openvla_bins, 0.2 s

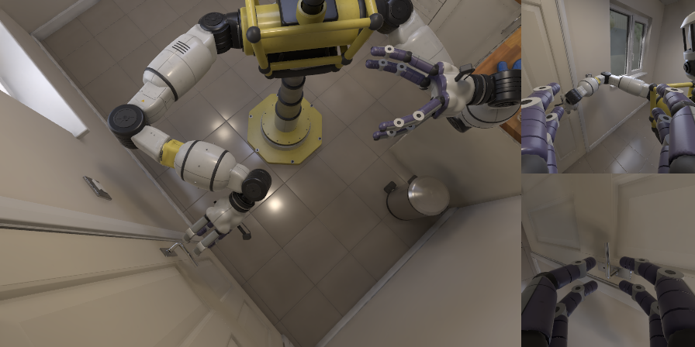R -224 251 1135, -63 64 44, -44 18 -88, 49, tips 29 -37 235, 29 37 234, -29 37 234, -29 -37 234. L 336 -228 871, -100 1 8, 1 -96 28, 202, tips 29 117 235, 29 -117 234, -29 -117 234, -29 117 234. Camera 2232, -1 -24 -97

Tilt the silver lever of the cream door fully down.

125 132 130 128 128 128 51 128 133 128 128 124 128 128 124 128 128 132 128 128 128 128 128 128 128 255 128 128 128 128 128 128 128 128 128 128 128 128
